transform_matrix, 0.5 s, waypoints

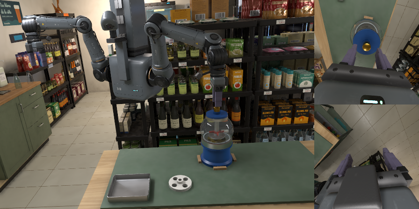R 428 -345 509, 0 0 -100, 0 -100 0, 94. L 211 621 323, -1 -1 -100, -88 -48 1, 56. Base. Camera 1256 967 716, -79 -51 -34, -52 85 -7
right matrix: 1.000 0.000 0.001 0.428 0.000 -1.000 0.000 -0.345 0.001 0.000 -1.000 0.509; gripper: 0.094
left matrix: 0.482 -0.876 -0.006 0.211 -0.876 -0.482 -0.007 0.621 0.003 0.009 -1.000 0.323; gripper: 0.056
base: 0.000 0.000 0.000

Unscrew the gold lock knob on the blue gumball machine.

right matrix: 1.000 0.001 0.001 0.428 0.001 -1.000 0.000 -0.345 0.001 0.000 -1.000 0.509
left matrix: 0.481 -0.877 -0.005 0.211 -0.877 -0.481 -0.003 0.621 0.000 0.006 -1.000 0.293; gripper: 0.037
